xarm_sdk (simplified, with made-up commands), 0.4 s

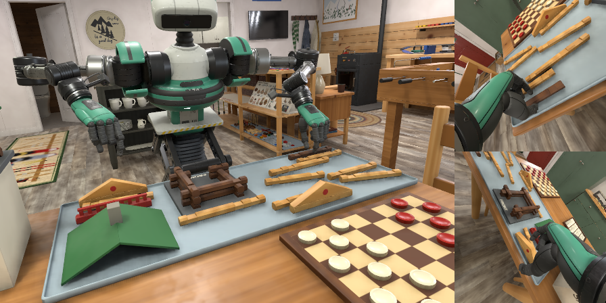R 424 -325 120, 0 0 -100, 82 57 0, 41, tips 15 8 124, 15 85 125, 6 44 74, -10 40 66, -21 39 59. L 489 266 35, 0 0 -100, -100 0 0, 12, tips 15 -28 124, 15 -67 126, 6 -43 74, -10 -41 66, -21 -39 59. Base. Camera 1216 -326 340, -88 36 -32, 40 91 -6
right.set_servo_cartesian([423.8, -325.4, 119.7, 179.9, -0.2, 124.8])
right.set_gripper_position(367)
right.move_thumb(14.9, 8.0, 124.3)
right.move_index(14.8, 85.0, 125.3)
right.move_middle(6.4, 43.9, 73.8)
right.move_ring(-10.2, 40.0, 65.8)
right.move_little(-21.1, 39.4, 59.2)
left.set_servo_cartesian([489.4, 266.0, 35.0, -180.0, 0.2, -89.7])
left.set_gripper_position(107)
left.move_thumb(14.5, -27.7, 123.9)
left.move_index(15.4, -66.8, 125.6)
left.move_middle(6.4, -43.0, 73.7)
left.move_ring(-9.9, -40.8, 65.6)
left.move_little(-21.0, -38.9, 59.5)
base.move(0.0, 0.0, 0.0)

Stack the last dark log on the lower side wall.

right.set_gripper_position(364)
right.move_thumb(14.8, 8.2, 124.3)
right.move_index(14.8, 84.9, 125.3)
right.move_middle(6.4, 43.9, 73.9)
right.move_ring(-10.2, 39.9, 64.9)
right.move_little(-21.5, 39.4, 58.6)
left.set_servo_cartesian([489.5, 265.9, 22.5, -180.0, 0.2, -89.8])
left.move_thumb(14.7, -27.5, 124.0)
left.move_index(14.9, -65.7, 125.6)
left.move_middle(6.5, -43.1, 73.2)
left.move_ring(-9.9, -40.5, 64.9)
left.move_little(-20.6, -38.9, 59.7)
base.move(0.2, -0.1, 0.0)
